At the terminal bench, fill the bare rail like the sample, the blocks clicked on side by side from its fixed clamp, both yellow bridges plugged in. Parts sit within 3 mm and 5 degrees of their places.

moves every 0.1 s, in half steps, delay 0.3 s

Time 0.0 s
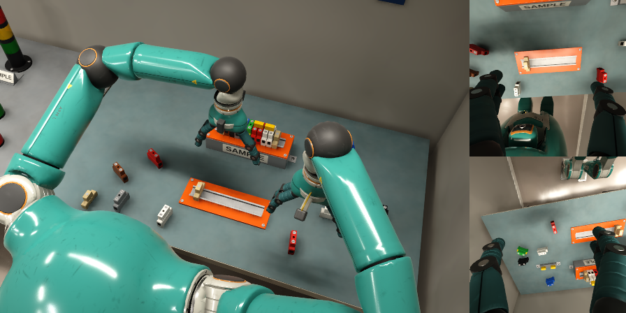C552 R539697355500600500410500544126t500425646i512574647m488574647e555656285 L500711409500600500590499456126t500575645i512426647m488426647e429665430

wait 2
R502500501500498500500
R504502500500494500500
R508502502502488501500e504504497
R510502502502484501500e502504496
R514502502502482501500e504506497
R516504503504478502500e506510496
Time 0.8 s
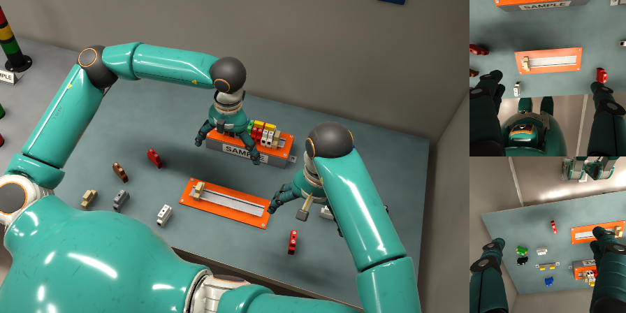C552 R540697355500600500409500541126t500425646i512574647m488574647e556657285 L500711409501600500590499456126t500575645i512426647m488426647e429665430

R520506505504474502500e508512497
R522506506504468500500e510514498
R524508505504464500500e510514498
R524508505504462500500e511514496
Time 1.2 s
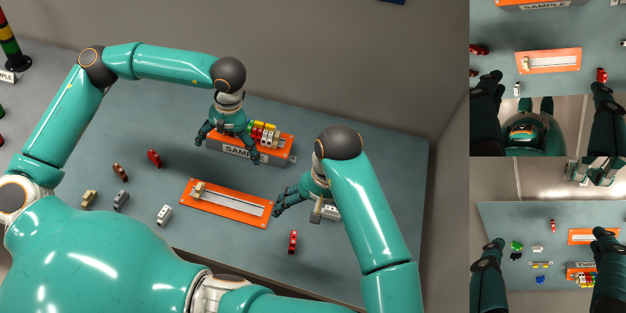C552 R544698356498600502403498523126t500425646i512574647m488574647e557659284 L500711409501600500590499456126t500575645i512426647m488426647e429665430

R526510506504460500500e512516499
R530512507504456500500e513518500
R530516507504452500500e513520500
R529516509505448498500e514520502
